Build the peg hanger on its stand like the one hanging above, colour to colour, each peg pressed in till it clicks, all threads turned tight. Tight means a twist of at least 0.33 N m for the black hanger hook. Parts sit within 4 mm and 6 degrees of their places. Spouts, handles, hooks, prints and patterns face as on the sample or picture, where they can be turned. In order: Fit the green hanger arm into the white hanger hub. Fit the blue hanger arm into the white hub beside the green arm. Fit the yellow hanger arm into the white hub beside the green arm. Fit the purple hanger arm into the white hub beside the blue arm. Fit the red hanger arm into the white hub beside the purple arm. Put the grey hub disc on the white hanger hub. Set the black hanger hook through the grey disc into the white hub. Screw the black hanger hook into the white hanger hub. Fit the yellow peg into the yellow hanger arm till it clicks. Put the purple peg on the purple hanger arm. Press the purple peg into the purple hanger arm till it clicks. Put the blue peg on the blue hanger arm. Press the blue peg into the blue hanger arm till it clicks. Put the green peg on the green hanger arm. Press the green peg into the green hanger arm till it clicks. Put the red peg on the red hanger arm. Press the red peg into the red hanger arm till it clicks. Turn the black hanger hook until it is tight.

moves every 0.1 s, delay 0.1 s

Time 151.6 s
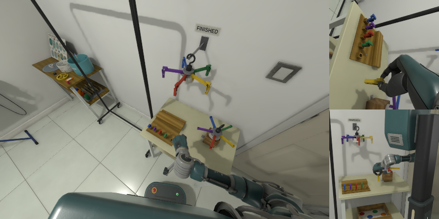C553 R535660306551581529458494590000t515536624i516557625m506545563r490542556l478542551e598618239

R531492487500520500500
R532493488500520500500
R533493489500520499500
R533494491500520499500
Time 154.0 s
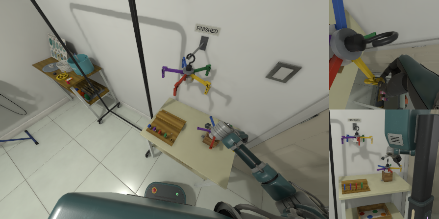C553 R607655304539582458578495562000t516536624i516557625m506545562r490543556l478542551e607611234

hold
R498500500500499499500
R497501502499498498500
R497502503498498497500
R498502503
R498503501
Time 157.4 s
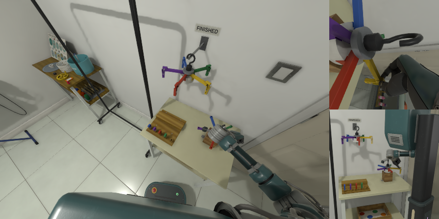C553 R607661305543580459574494567000t514538623i516557625m507545563r490543556l478542551e606612235

R498493500
hold
hold
hold
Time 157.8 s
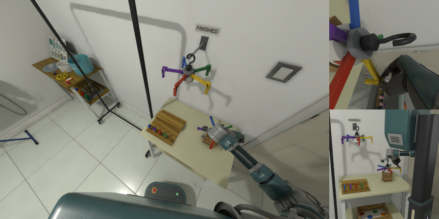C553 R606659305543580459574495567000t515538623i516557625m507545563r490543556l478542551e606611235

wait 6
R499500499t504534483i507465480
Rt502516493i503483493
Rt500499500i500501500
R499497499
R499491499t500499500i500501500
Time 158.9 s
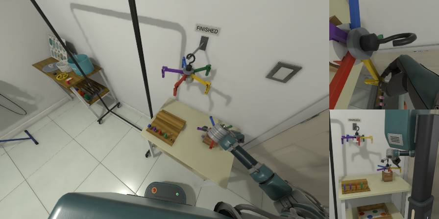C553 R606659305543580459574495567001t515536624i516559625m507545563r490543556l478542551e606611235

R498485499500499500500t500499500i500501500
R495484499500497500500t500497500i500503500
R489486498500495501500t500493500i499506500m500498503r500499502l501498502
R475489498501490501500i499504500m500497505r500498506l500499503
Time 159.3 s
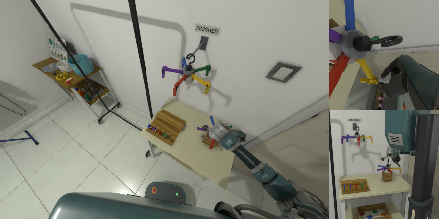C553 R605654305544580460571495570006t515532624i516563625m507544564r490542557l478541552e608610235

R462491497502484502500t500496501i499502500m500500506r500499505l500498505
R452496498502481503500m500500504l500499503
R450499500502480503500r500500502e495505501
R449503503502480503500m500500502r500500502l501500502e493507504
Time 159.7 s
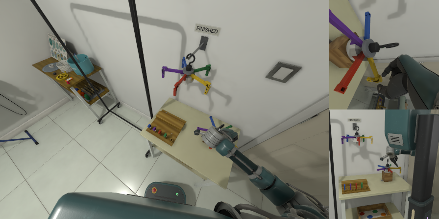C553 R588652305550583474553495585011t515528625i515565625m507543570r490541562l478540556e606612234

R450504505502481504500m500500502r500500502e491508505
R450506506501481504500m500500502r500500502e489510505
R451507507501481504500m500500502l500500502e488510506
R452508508501481504500m499500502r500499501e488509508
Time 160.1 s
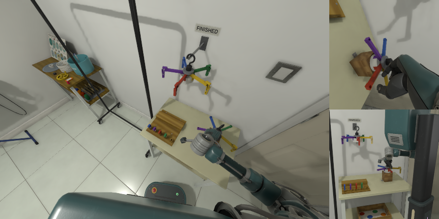C553 R568654308551585489528495596011t515528625i515565625m507543572r490541565l479540558e601616237

R453508510501481504500r500499501
R454508512500480504500m500501502
R455509513500480504500
R455509513500480504500
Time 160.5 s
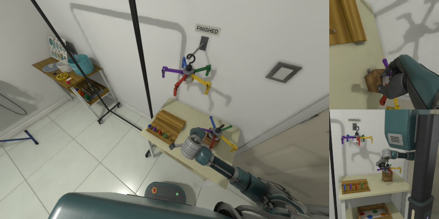C553 R550658314548588503501496600011t515528625i515565625m506543574r490540566l478540559e596620241

R455508514500481504500
R455508516500481504500e488504518
R455508517500480504500e489502520
R455508518499480504500e488501520
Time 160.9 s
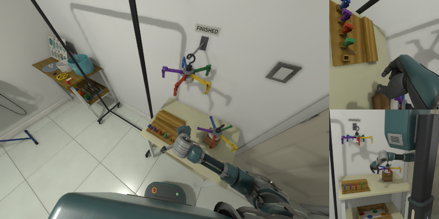C553 R532661321541590515475496597011t515528625i515565625m507544574r490540566l478540559e591622248

R455508518499481504500e486502520
R454507518499481504500e484501522
R453507518499480504500e484500524
R453507519498480504500e482498525
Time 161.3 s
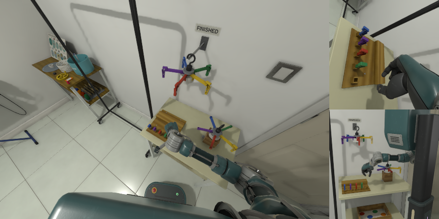C553 R513664329532592523450496586011t515528625i515565625m507544574r490540566l478540559e584622257

R453508519498480503500e480497526
R453508518498481503500e479495527
R454509517498481503500
R459510515498482503500
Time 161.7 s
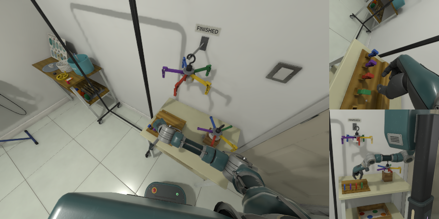C553 R494668336522594527429496570011t515528625i515565625m507544574r490540566l478540559e575621268

R466512512498483503500
R478511507498487502500
R489510503499492501500
R496506500
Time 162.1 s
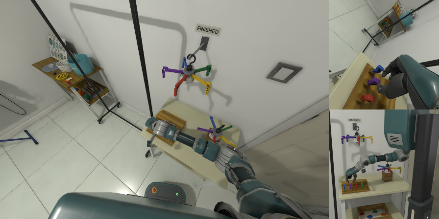C553 R484672340514595528417496556011t515528625i515565625m507544574r490540566l478540559e570619274

hold
hold
hold
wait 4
R499506499
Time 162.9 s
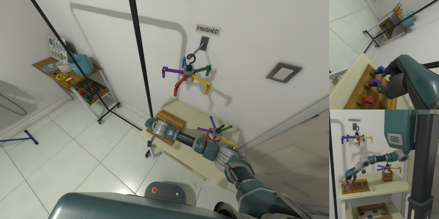C553 R484673340514595529417496555011t515528625i515565625m507544574r490540566l478540559e570619274

R500512500
R499513500
R499509500t500504500i500498500
R499505499t500506500i500495500
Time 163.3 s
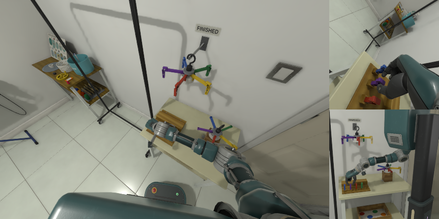C553 R484678340514595528417496555010t515529625i515565625m507544574r490540566l478540559e569620273

Rt500506500
R499501499t500506500i500495500
Rt500505500i500495500
Rt500506500i500495500
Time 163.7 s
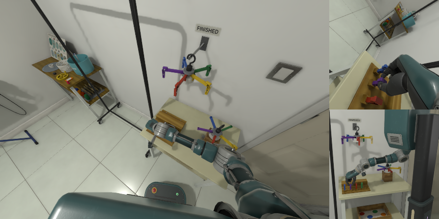C553 R484678340514595528417496555001t515536625i516560626m507544574r490540566l478540559e569620272

Rt501504498i501496498
Rt501508497i501492497m500500497r500500498l500500498
Rt502512495i502488495r500500497l501500497
Ri502489496m500500497r500500497
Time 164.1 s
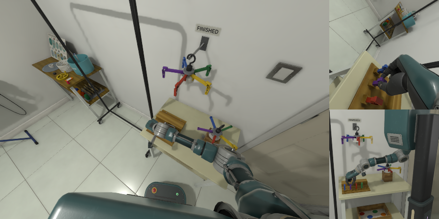C553 R484678340514595528417496555000t515537624i516559625m507544572r490540564l479540558e569620272

R499493500i502488496m500500497r500500497l501501498
R499482500m500500497r500500497l500500498
R501476500500499500500m500500497r500500497l500500498
R504478499499498500500
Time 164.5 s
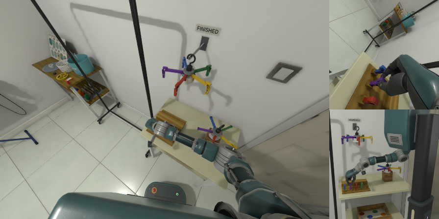C553 R484673340514595529416495555000t515537624i516558625m507544569r490540560l479540555e570619274

R514483499499493500500m500500497r500501497l500501498
R526485500500487501500
R538489499500482500500m500500497l500501498
R543492498499480500500e548460509
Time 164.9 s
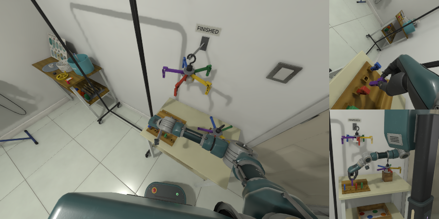C553 R494667340509595530409495541000t515537624i516558625m507544565r490541558l478541553e583611276

R543494496499479500500m500501497r500501499l500501498
R542495496499480500500
R540496495499480500500
R539496494499480500500r499501499
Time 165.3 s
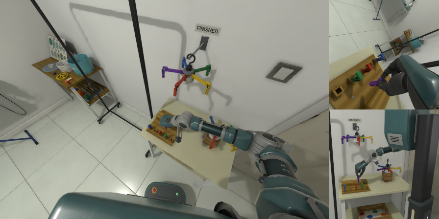C553 R510664339501595531401496514000t515537624i516558625m507545563r490542557l478542551e598595278

R538496494499480501500
R536495494499480501500
R533494493499480500500
R530494493499479500500
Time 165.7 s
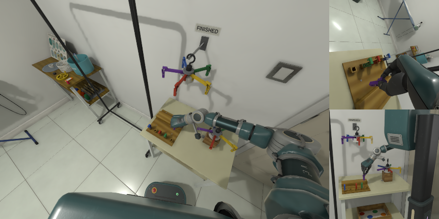C553 R525663337492595529401496487000t515537624i516558625m507545563r490542556l478542551e605588275

R529493493499479500500
R527492493500479500500
R526491494500480500500
R525492495500480500500
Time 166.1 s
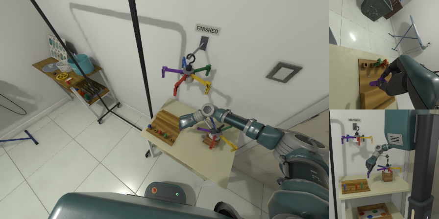C553 R536660334484595526409496459000t515537624i516558625m507545563r490542556l478542551e608587272

R523491496499480500500
R521491496499480499500
R519491497499480499500
R519491498500480500500
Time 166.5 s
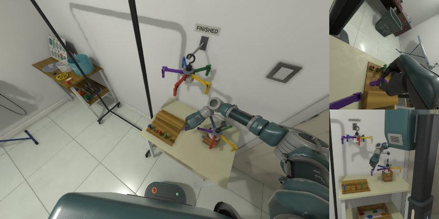C553 R545656333478596519423496436000t515537624i516558625m507545563r490542556l478542551e608585274

R518490499500480500500e495491512
R517491500500480499500
R516493502500480499500
R514495503499480499500
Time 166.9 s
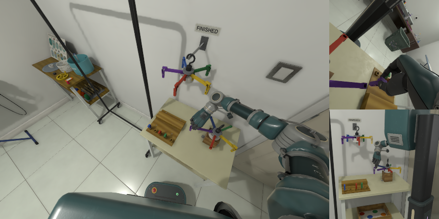C553 R552653333474596513444496417000t515537624i516558625m507545563r490542556l478542551e605582278

R513498503499480499500
R511501504500481499500
R510505503500485500500
R507507501500490500500
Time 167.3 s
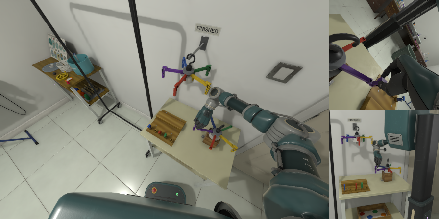C553 R558653334472596506467496406000t515537624i516558625m507545563r490542556l478542551e600582284

R503506499500495499500
hold
R499501499
hold
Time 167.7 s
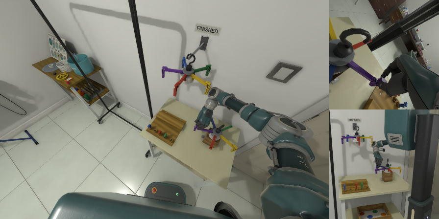C553 R559655334472596504471496404000t515537624i516558625m507545563r490542556l478542551e599583285

hold
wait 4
R499498499
hold
hold
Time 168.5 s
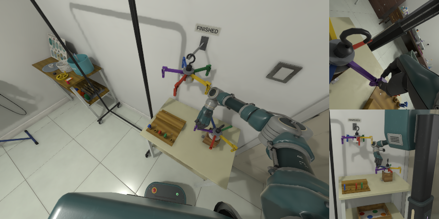C553 R559655334472596504471496404000t515537624i516558625m507545563r490542556l478542551e599583285

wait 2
R501501498500499502500
R503502498500498504500
R503503499
R500502500
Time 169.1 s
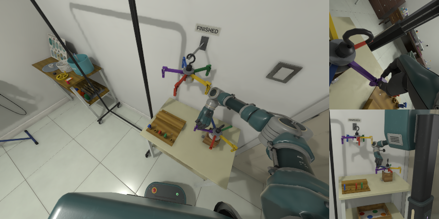C553 R560656334469595504473495404000t515537624i516558625m507545563r490542556l478542551e599583284

R498502499
R498502499
R499504499
R499505499
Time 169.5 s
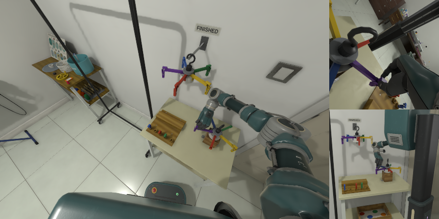C553 R560657334469595504473495404000t515537624i516558625m507545563r490542556l478542551e598584285

R499505499
R499503499
hold
hold
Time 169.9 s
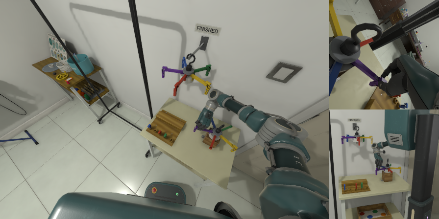C553 R560659334469595504473495404000t515537624i516558625m507545563r490542556l478542551e597585285

Ri502487495r500501500
R499500499500499500500t503523490i505476489m500500502r500500501l501499501
R499501498500497500500t505536481i508464479
R498503498t506540478i509462476m500500501l500500501
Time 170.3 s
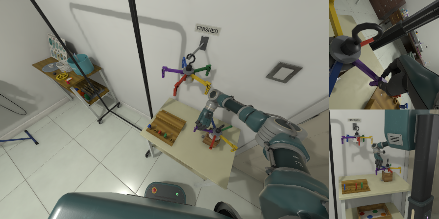C553 R560659334468595503475495403000t515538624i516558625m507545564r490542557l479541551e597585285

R497505499m500500499r500501499
R497506499l500501499
R498506499
R499507499
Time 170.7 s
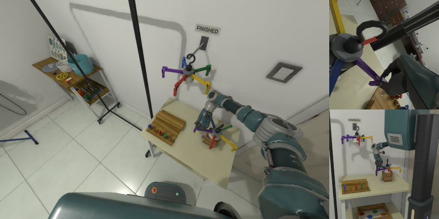C553 R559661334468595503476495403000t514538624i516558625m507545563r490543556l478542551e596586286

R499509499
R499510498
R499512498e496502502
R499500500500500500500
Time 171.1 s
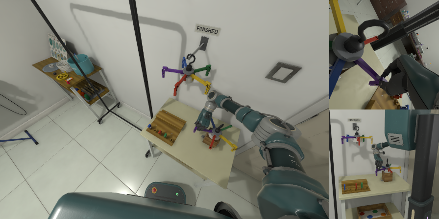C553 R560661335468595503475495403000t514539624i516558625m507545563r490543556l478542551e595586287

R499499499
R499501499
hold
hold
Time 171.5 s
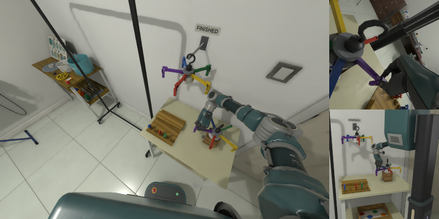C553 R559660335468595503476495403000t514539624i516558625m507545563r490543556l478542551e596585286

hold
R499497498
R500493497
R500493498
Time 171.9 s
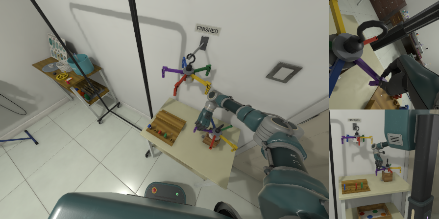C553 R560659334468595503475495403000t514539624i516558625m507545563r490543556l478542551e597585286

Rt506539477
R499498499
hold
hold
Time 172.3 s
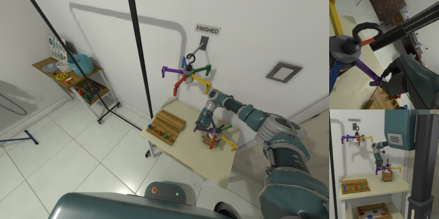C553 R560659334468595503475495403000t514539624i516558625m507545563r490543556l478542551e597584285

hold
R498500499
R498501499
hold
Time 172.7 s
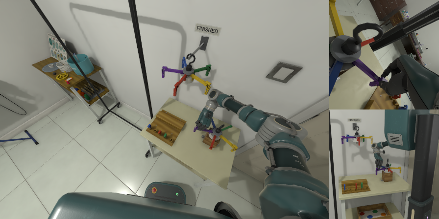C553 R560659334468595503475495403000t513539623i516558625m507545563r490543556l478542551e597584285

hold
R499499499
hold
Rt504521491i504479491
Rt501500500i500499500
Rt500499500i500501500
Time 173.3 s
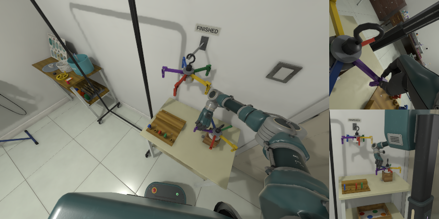C553 R560659334468595503475495403000t513538624i516558625m507545563r490543556l478542551e597584285

Rt500499500i500501500
Rt500499499i500501499
Rt500498499i500502499
Rt500489500i499509500m500498503r500498503l500498503
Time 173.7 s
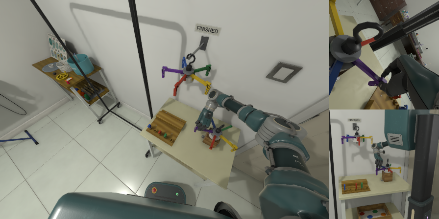C553 R560659334468595503475495403002t513536624i516561625m507545563r490543556l478542551e597584285

Rt501484501i499514501m500498504r500497504l500499503
Rt501488501i499510501m499499507r500498507l501498505
Ri500503500m499500506l501499503
Rt501498500m500501506r500500504l500500503
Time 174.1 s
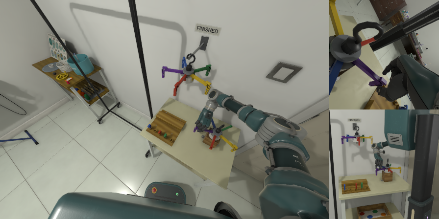C553 R560659334468595503475495403022t514522624i515574626m506543569r490540562l478540555e597584285

Rm500500502l500500503
Rm500500502r500500502l500500502
hold
Rr500500501l501500501
R499498499
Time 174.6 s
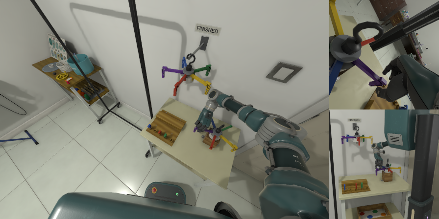C553 R560659334468595503475495403023t515520624i515573625m506543573r490540566l478540559e597584285

R499493499
R499484499l500499501
R497483494501499499500
R495489486501498499500
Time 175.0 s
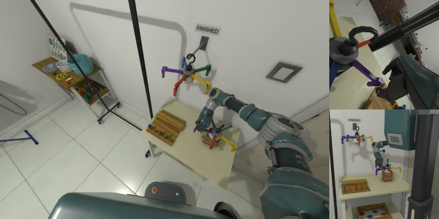C553 R560654334468595503476495403023t515520624i515573625m506543574r490540566l479539560e599582284

R493497481502497499500
R494499481502497499500
R495500486
hold
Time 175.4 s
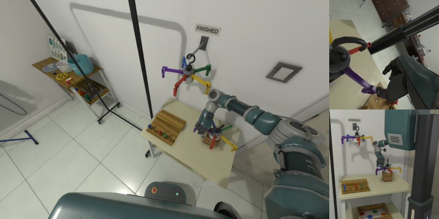C553 R558654327470595504479498402023t515520624i515573625m506543574r490540566l479539560e604582280

hold
hold
R499499499
hold
R499501500500502500500
